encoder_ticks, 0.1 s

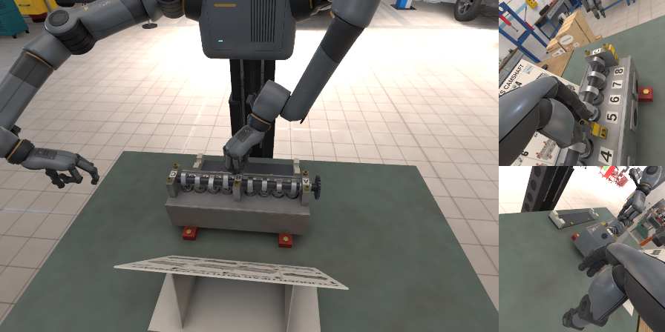R joints 40 72 -66 49 -52 88 43, 474 -461 185, 1 0 -100, -34 94 0, 72, tips 17 2 124, 28 91 125, 6 91 125, -13 40 67. L joints 111 34 -147 124 -17 -32 142, 388 -2 194, 0 1 -100, -66 75 1, 6, tips 17 -35 123, 24 -57 124, 6 -58 124, -13 -41 65. Torso joints 830. Base. Camera 912 87 704, -72 -8 -69, -9 100 -2
2501,2866,1303,2601,1462,3050,2543,72,17,2,124,28,91,125,6,91,125,-13,40,67,3315,2435,380,3460,1853,1684,3667,6,17,-35,123,24,-57,124,6,-58,124,-13,-41,65,830,0,0,2048

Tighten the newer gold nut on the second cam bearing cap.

2502,2865,1302,2600,1462,3051,2543,72,17,3,124,28,91,125,6,91,125,-13,40,66,3283,2484,407,3418,1744,1786,3628,0,17,-40,121,25,-56,123,6,-56,123,-13,-41,62,830,0,0,2048
